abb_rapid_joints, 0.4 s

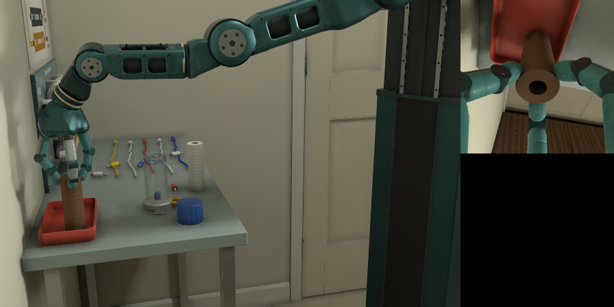R joints 27 66 25 -11 -53 -163, 659 -309 129, 0 0 -100, -76 65 0, 35, tips 0 -25 152, 23 13 152, -22 13 152. Torso joints 662. Base. Camera 977 670 440, -57 -77 -27, -80 60 -2
MoveAbsJ [26.6,65.8,25.5,-11.2,-52.7,-162.7], vmax, fine, tool0;
g_MoveTo 35.0;
Set_thumb [0.0,-25.3,151.7];
Set_index [22.7,13.1,151.8];
Set_middle [-22.5,13.0,151.9];
Set_torso [662.3];
Set_base [0.0,0.0,0.0];

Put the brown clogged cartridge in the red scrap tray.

MoveAbsJ [26.5,66.0,24.6,-11.8,-52.2,-161.6], vmax, fine, tool0;
g_MoveTo 22.3;
Set_thumb [0.0,-25.4,151.7];
Set_base [0.1,0.0,0.0];
